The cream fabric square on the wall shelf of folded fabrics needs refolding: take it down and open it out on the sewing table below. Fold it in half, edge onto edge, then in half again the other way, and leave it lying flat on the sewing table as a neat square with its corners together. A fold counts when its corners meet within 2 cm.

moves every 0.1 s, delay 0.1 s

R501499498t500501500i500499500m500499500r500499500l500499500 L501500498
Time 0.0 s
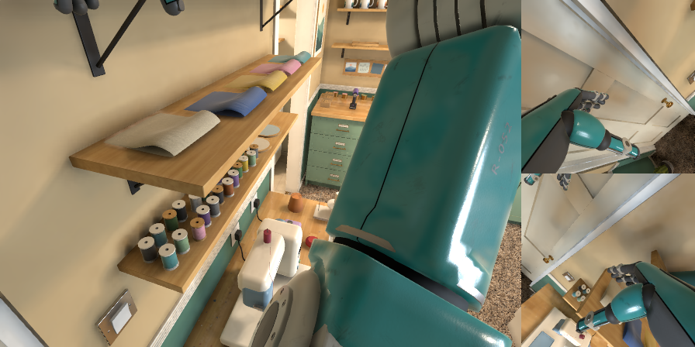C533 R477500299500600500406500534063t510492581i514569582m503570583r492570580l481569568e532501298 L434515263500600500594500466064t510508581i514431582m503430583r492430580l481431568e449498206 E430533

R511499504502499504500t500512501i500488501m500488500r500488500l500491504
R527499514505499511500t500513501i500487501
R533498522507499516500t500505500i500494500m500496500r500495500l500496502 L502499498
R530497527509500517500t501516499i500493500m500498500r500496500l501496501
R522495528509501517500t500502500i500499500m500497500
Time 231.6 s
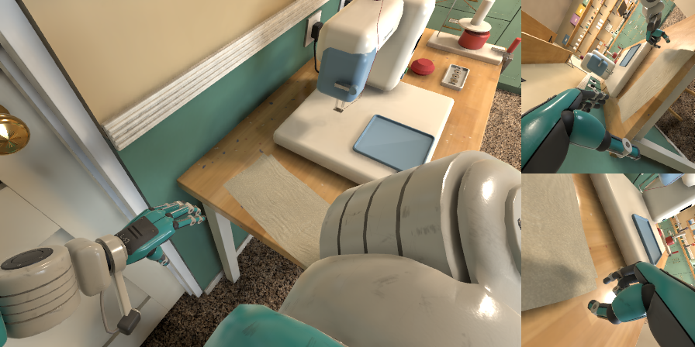C552 R551617305499600494526506596017t510513582i510550583m504529549r493526544l486526539e556566239 L471589292526591531440541431064t510508581i514431582m503431583r492430580l481431568e429538230 E445552

hold
R500499499
hold
hold
R500500500
hold
R500499499
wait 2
R498503503501502500500
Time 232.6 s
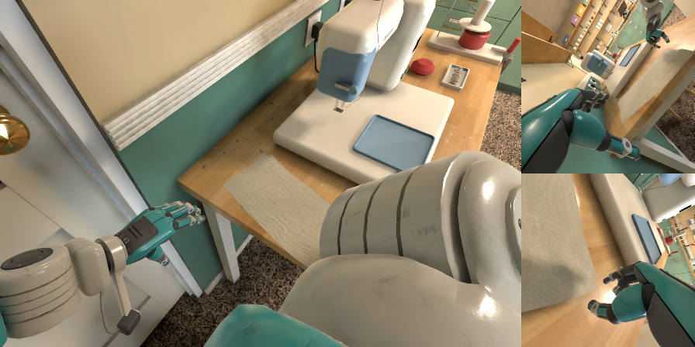C552 R550617305499600494526507596017t510513582i510550583m504529549r493526544l486526539e556566239 L471589292526591531440541431064t510508581i514431582m503431583r492430580l481431568e429538230 E445552

R496506506501504500500e497508508
R496507506500504500500e500506509
R498506503e501503507
R499506501e500503504
R500506499
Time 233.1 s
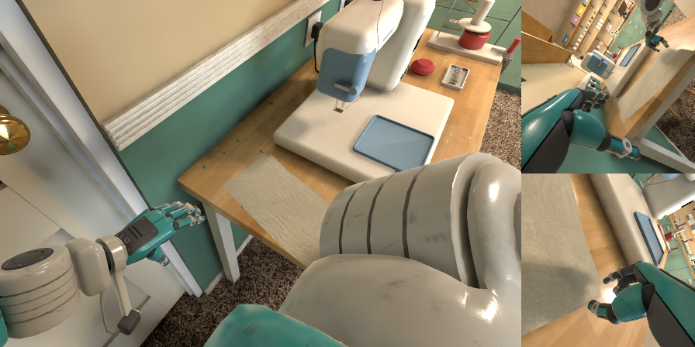C552 R549620308499600494530506595017t510513582i510550583m504529549r493526544l486526539e556568242 L471590292526591531440541431064t510508581i514431582m503431583r492430580l481431568e429538230 E445552

hold
hold
hold
R501501499
R500503499
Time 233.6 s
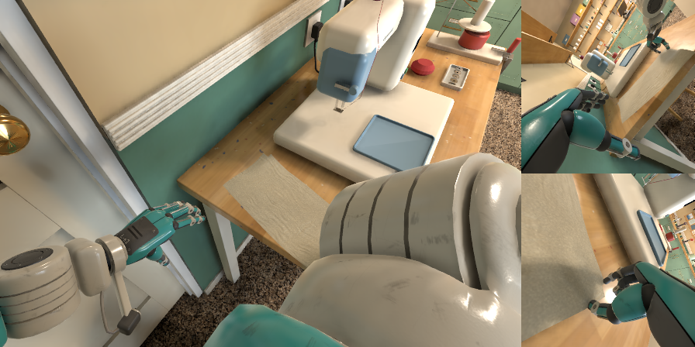C552 R549621308499600494530506595017t510513582i510550583m504529549r493526544l486526539e555569242 L471590292526591531440541431064t510508581i514431582m503431583r492430580l481431568e429538230 E445552

R500503500
R500503499
R500504499
R500503499500501501500
R501503499499504501500
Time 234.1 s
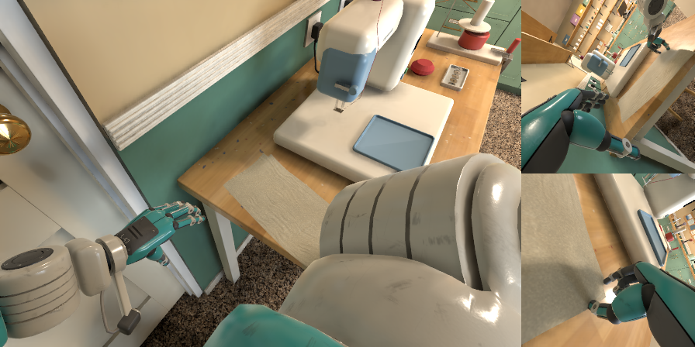C552 R549622308499600495530505595016t510513582i510549582m504529549r493526544l486526539e555569243 L471590292526591531440541431064t510508581i514431582m503431583r492430580l481431568e429538230 E445552

R501503498499508501500e497504501
R501503497499509500500i500501501
R502503497499510500500e497503501
R503503497499510500500i500501501
R503504497499510500500e497503501
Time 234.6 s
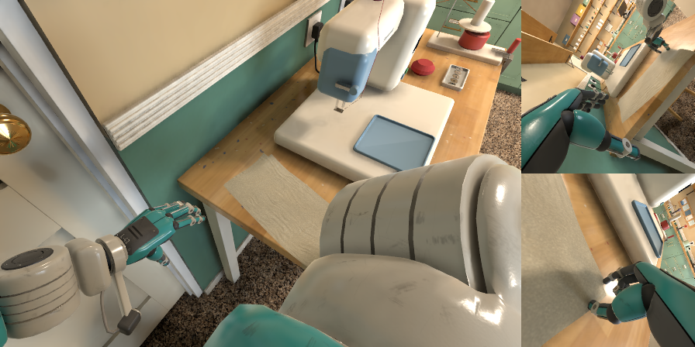C552 R550622308498600495543506590016t510513582i510549582m504529549r493526544l486526539e554571243 L471590292527591531440541431064t510508581i514431582m503431583r492430580l481431568e429538230 E445552

R502504497499510500500i499502501e498503502
R502504497499509500500e498503502
R502504497499506500500i498503501
hold
R502504498499501501500
